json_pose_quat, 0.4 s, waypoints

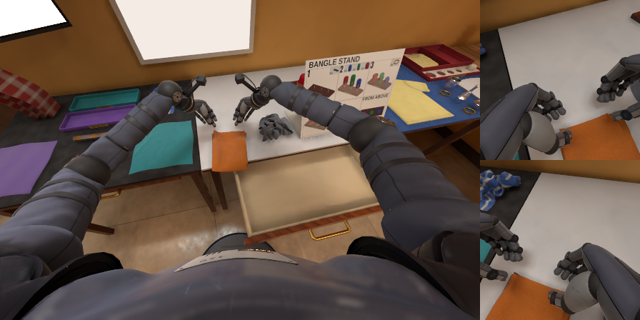R 635 -16 844, -27 49 -83, 96 5 -29, 25, tips 15 27 124, 21 67 125, 4 67 125, -13 68 121, -28 70 109. L 630 83 846, -22 -51 -83, -96 -4 28, 25, tips 15 -27 124, 21 -67 125, 4 -67 125, -13 -67 121, -27 -70 109. Base. Head -3 58. Camera 119 -4 1344, 53 -3 -85, -5 -100 0
{"right": {"position": [0.635, -0.016, 0.844], "rotation": [0.283, -0.686, -0.666, -0.076], "gripper": 0.025, "thumb": [0.015, 0.027, 0.124], "index": [0.021, 0.067, 0.125], "middle": [0.004, 0.067, 0.125], "ring": [-0.013, 0.068, 0.121], "little": [-0.028, 0.070, 0.109]}, "left": {"position": [0.630, 0.083, 0.846], "rotation": [0.275, 0.717, -0.634, 0.089], "gripper": 0.025, "thumb": [0.015, -0.027, 0.124], "index": [0.021, -0.067, 0.125], "middle": [0.004, -0.067, 0.125], "ring": [-0.013, -0.067, 0.121], "little": [-0.027, -0.070, 0.109]}, "base": [0.000, 0.000, 0.000], "head": [-0.054, 1.012]}

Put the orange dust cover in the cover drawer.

{"right": {"position": [0.637, -0.017, 0.851], "rotation": [0.271, -0.684, -0.671, -0.088], "thumb": [0.015, 0.026, 0.124], "ring": [-0.012, 0.068, 0.121]}, "left": {"position": [0.633, 0.085, 0.853], "rotation": [0.262, 0.715, -0.640, 0.105], "thumb": [0.015, -0.026, 0.124], "little": [-0.027, -0.069, 0.109]}}
